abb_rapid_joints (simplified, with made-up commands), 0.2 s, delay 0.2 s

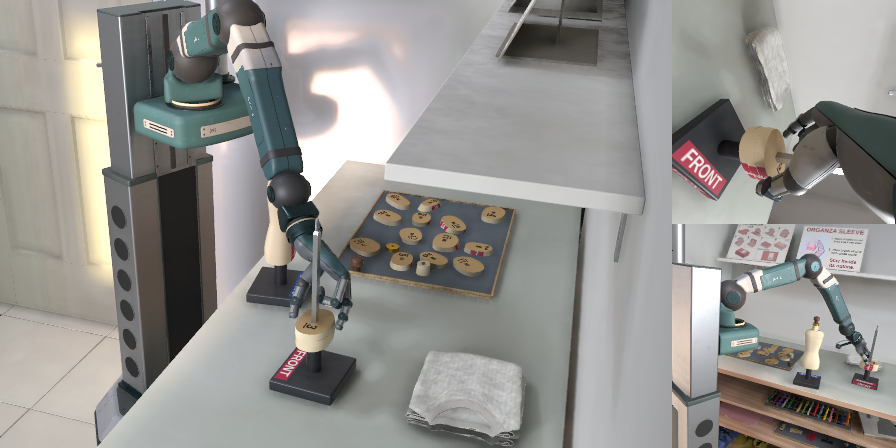R joints 22 60 83 -15 -53, 726 -284 126, 20 -59 -78, 95 30 2, 48, tips 15 4 124, 15 90 126, 6 43 74. Torso joints 730. Base. Camera 1542 -1177 861, -60 68 -42, 74 67 3
MoveAbsJ [21.7,59.6,82.7,-14.7,-52.5], v10, fine, tool0;
g_MoveTo 48.0;
Set_thumb [15.3,3.7,124.4];
Set_index [15.1,90.0,125.6];
Set_middle [6.3,43.5,73.8];
Set_torso [729.8];
Set_base [0.0,0.0,0.0];

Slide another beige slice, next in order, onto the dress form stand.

MoveAbsJ [18.7,54.6,88.7,-16.0,-52.7], v150, fine, tool0;
g_MoveTo 41.5;
Set_thumb [15.4,7.8,124.4];
Set_index [15.1,86.3,125.6];
Set_middle [6.3,43.5,74.0];
